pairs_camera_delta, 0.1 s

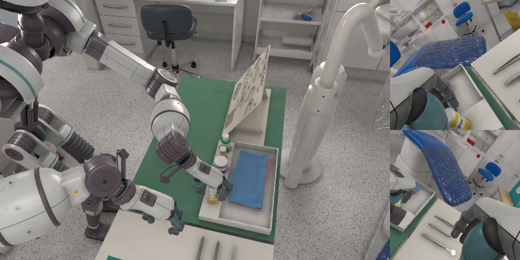R -96 264 838, 3 69 72, 96 17 -21, 47, tips 22 24 153, 30 92 154, 6 92 155. L 60 230 1046, 13 66 74, -96 -11 26, 50, tips 21 -22 153, 30 -93 154, 5 -93 155. Base. Camera 999, -4 -69 -73

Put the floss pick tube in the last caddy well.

R: position x=+0 y=+0 z=+0 grip=-1 thumb thumb_x=+0 thumb_y=+0 thumb_z=+0 index index_x=+0 index_y=+0 index_z=+0 middle middle_x=+0 middle_y=+0 middle_z=+0 | L: position x=+0 y=-4 z=-4 grip=+1 thumb thumb_x=+0 thumb_y=+0 thumb_z=+0 index index_x=+0 index_y=+0 index_z=+0 middle middle_x=+0 middle_y=+0 middle_z=+0 | base forward=+0 left=+0 turn_left=+0.0
